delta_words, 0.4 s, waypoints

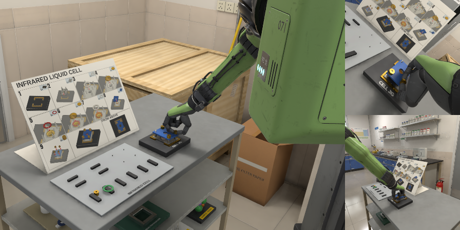R 55 613 1144, 0 100 0, -91 0 42, 2, tips 18 34 106, 19 58 108, 6 45 69, -10 41 62. Base. Camera 658, 3 42 91, 100 -7 0

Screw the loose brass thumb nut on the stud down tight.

R left 1 near 1 open 5t499497499i502505500m500500499r500500500
